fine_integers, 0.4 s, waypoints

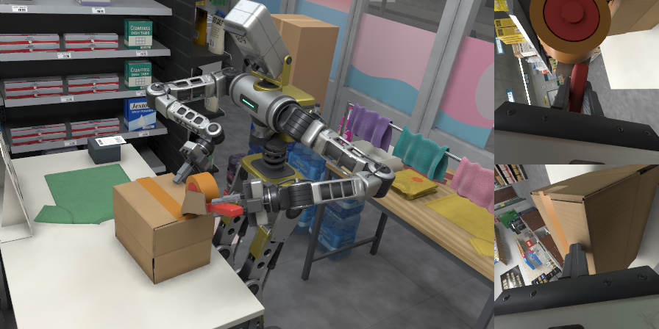R 403 81 217, 77 32 -55, -57 -7 -82, 0. L 446 418 329, 83 -48 -27, -5 43 -90, 22. Base. Camera 942 1235 956, -51 -73 -46, -85 52 12
40308,8133,21697,-17424,13743,-5829,0,44623,41808,32932,-6902,19084,-11748,2180,0,0,0

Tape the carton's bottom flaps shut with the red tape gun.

40357,8152,21243,-17525,13803,-5739,0,43514,42404,33777,-7318,18150,-10959,0,11,-18,0
